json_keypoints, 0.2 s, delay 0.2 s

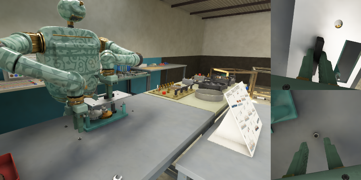R 464 -208 57, -1 0 -100, 100 -3 -1, 30. L 391 25 141, 0 0 -100, -100 4 0, 11. Base. Camera 1049 -484 399, -64 72 -26, 74 67 1
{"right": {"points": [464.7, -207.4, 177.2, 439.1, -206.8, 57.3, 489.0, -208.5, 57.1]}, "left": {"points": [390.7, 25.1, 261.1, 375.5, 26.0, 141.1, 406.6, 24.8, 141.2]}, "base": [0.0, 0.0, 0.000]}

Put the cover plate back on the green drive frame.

{"right": {"points": [463.2, -207.0, 164.6, 438.6, -206.6, 44.6, 488.4, -208.2, 44.7]}, "left": {"points": [388.9, -14.1, 244.7, 378.9, -14.4, 124.7, 399.3, -15.2, 124.7]}, "base": [0.1, -0.1, 0.000]}
